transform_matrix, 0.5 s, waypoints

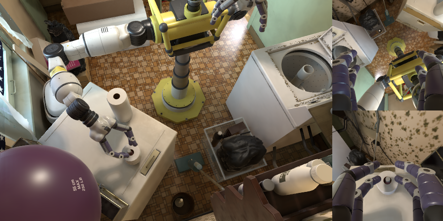R 712 -606 188, 63 51 -58, 63 -78 0, 48, tips 30 -37 235, 29 37 234, -29 37 235, -29 -37 234. L 395 84 607, 0 0 -100, -48 -87 0, 202, tips 29 117 235, 29 -117 235, -29 -117 235, -29 117 235. Camera 1101 -515 1452, -39 13 -91, 31 95 0
right matrix: 0.452 0.628 0.634 0.712 0.366 -0.778 0.511 -0.606 0.814 0.001 -0.581 0.188; gripper: 0.048; thumb: 0.030 -0.037 0.235; index: 0.029 0.037 0.234; middle: -0.029 0.037 0.235; ring: -0.029 -0.037 0.234
left matrix: 0.875 -0.484 -0.001 0.395 -0.484 -0.875 -0.004 0.084 0.001 0.004 -1.000 0.607; gripper: 0.202; thumb: 0.029 0.117 0.235; index: 0.029 -0.117 0.235; middle: -0.029 -0.117 0.235; ring: -0.029 0.117 0.235

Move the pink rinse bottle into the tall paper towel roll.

right matrix: 0.391 0.630 0.672 0.712 0.319 -0.777 0.542 -0.607 0.863 0.003 -0.505 0.191; thumb: 0.030 -0.038 0.235; ring: -0.029 -0.036 0.234
left matrix: 0.875 -0.484 0.001 0.395 -0.484 -0.875 -0.001 0.084 0.001 0.001 -1.000 0.606
